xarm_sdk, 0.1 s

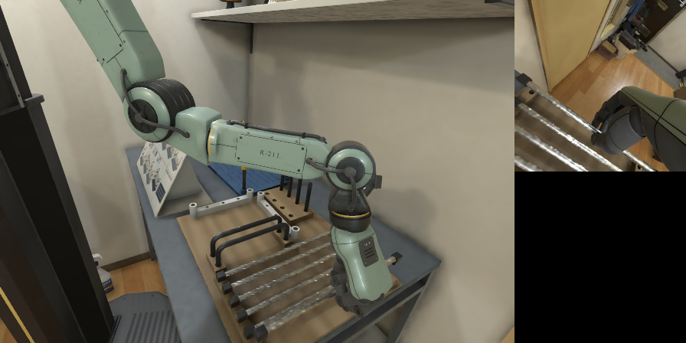R 593 -253 94, -13 32 -94, 36 -87 -34, 7, tips 20 42 148, 31 67 150, 8 67 150, -13 51 68. Base. Camera 365 -568 524, 13 88 -46, 99 -12 5
arm.set_servo_cartesian([592.6, -252.9, 93.7, -159.9, 0.2, 22.4])
arm.set_gripper_position(48)
arm.move_thumb(19.6, 41.7, 148.4)
arm.move_index(31.1, 67.3, 149.7)
arm.move_middle(8.1, 67.5, 149.6)
arm.move_ring(-13.4, 51.0, 67.6)
base.move(0.0, 0.0, 0.0)

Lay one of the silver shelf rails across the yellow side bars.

arm.set_servo_cartesian([592.8, -253.6, 95.1, -160.1, 0.0, 23.2])
arm.set_gripper_position(0)
arm.move_thumb(21.4, 58.1, 143.0)
arm.move_index(28.6, 58.5, 146.2)
arm.move_middle(7.4, 58.8, 145.7)
arm.move_ring(-13.4, 51.0, 67.5)
base.move(0.1, 0.0, 0.0)
